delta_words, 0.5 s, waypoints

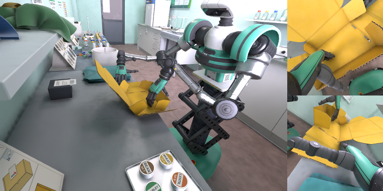R -115 463 949, 1 99 -11, 17 -11 -98, 96, tips 122 1 32, 25 141 100, 4 153 102, -18 145 97, -39 122 87. L 115 428 711, 31 94 11, 89 -33 33, 96, tips 15 12 123, 21 -105 125, 4 -106 125, -13 -107 121, -28 -104 102. Base. Camera 1244, 3 50 87, 100 -7 0

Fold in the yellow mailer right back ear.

R right 61 up 32 near 18 tipaway 8 cw 6t500500500i501501498m500499500r500500500l500501499 L down 9 near 1 tipaway 1 tipright 2 close 1t500500500i500499499m500478495r500500500l500500500 B500500500
